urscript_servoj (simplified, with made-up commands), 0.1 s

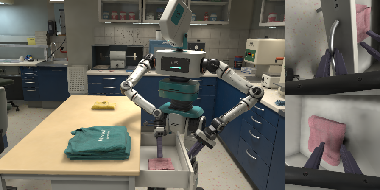R joints 59 11 -107 84 -154 50 159, 469 65 715, 45 29 -84, -71 -46 -54, 47. L joints 19 64 -63 104 73 -27 56, 381 221 716, 30 -51 -81, 40 -70 59, 12. Torso joints 401. Base. Camera 1636 596 1442, -84 -48 -26, -50 87 2
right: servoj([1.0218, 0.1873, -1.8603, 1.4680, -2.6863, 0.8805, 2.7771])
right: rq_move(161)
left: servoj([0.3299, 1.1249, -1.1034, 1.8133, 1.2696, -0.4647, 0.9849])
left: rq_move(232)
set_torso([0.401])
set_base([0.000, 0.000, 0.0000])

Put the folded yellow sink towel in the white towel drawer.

right: servoj([1.0678, 0.2080, -1.8590, 1.5374, -2.5901, 0.9290, 2.7206])
left: servoj([0.3285, 1.1295, -1.1040, 1.8124, 1.2704, -0.4659, 0.9845])
left: rq_move(254)
set_base([0.000, 0.000, 0.0003])
